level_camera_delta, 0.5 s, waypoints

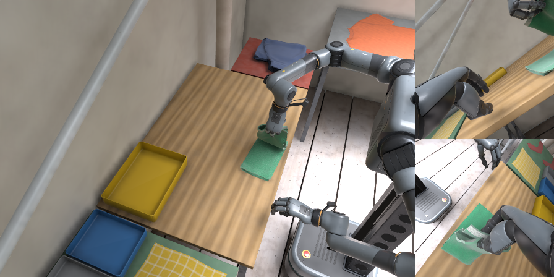R 299 1046 963, 15 88 45, -40 47 -79, 1, tips 16 31 124, 23 47 124, 6 50 125, -13 48 121. L 279 1152 636, -59 76 25, 70 65 -31, 25, tips 17 -26 123, 25 -68 124, 6 -68 124, -14 -67 121. Base. Camera 1234, 0 75 66, 100 0 0

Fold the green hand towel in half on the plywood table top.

R519472543478502507499t504532487i499484492m500489494r500500500 L500500500500500500501t500500500i500500500m500500500r500500500
